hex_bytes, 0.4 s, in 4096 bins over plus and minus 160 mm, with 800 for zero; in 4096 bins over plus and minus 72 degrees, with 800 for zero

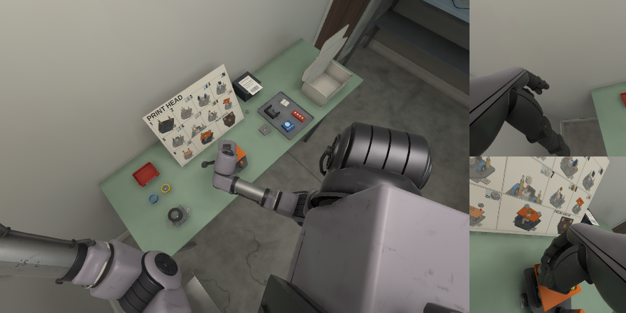R -51 832 342, 0 100 0, -4 0 100, 15, tips 14 30 124, 22 61 125, 5 59 125, -12 42 56, -28 40 51. L -465 415 -6, 0 100 0, 92 0 -40, 96, tips 15 12 123, 26 -105 124, 5 -106 125, -16 -106 122, -40 -102 103. Base. Head -66 68. Camera 1764, 0 93 38, 100 0 0

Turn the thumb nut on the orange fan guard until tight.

8027F67EF80D8017EDCF67FC7E580380282B80380082B804800800800800800800800800800800800800000800800800800800800800800800800800800800800800800800800800800
